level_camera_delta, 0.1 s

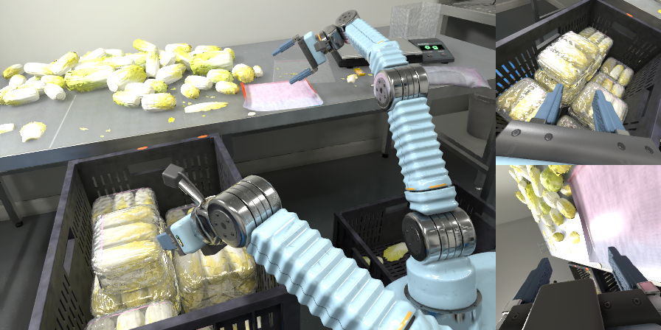R 93 352 1171, -86 50 11, 49 87 -9, 94. L -151 428 495, -57 61 55, 69 -1 72, 48. Camera 1284, -4 52 86, 100 7 0

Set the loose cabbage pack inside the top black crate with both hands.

done
